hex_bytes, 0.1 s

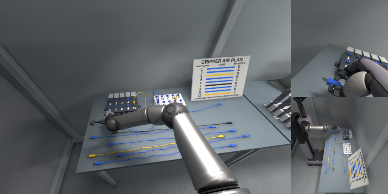R -253 608 396, -57 82 6, 3 -5 100, 3, tips 14 28 104, 13 51 105, 6 37 55, -8 35 49. Base. Camera 678, 0 72 70, 100 0 0

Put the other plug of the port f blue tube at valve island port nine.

79F8517737F37387ACFF080180F7FA8037ED7FA8018077F4800800800800800800
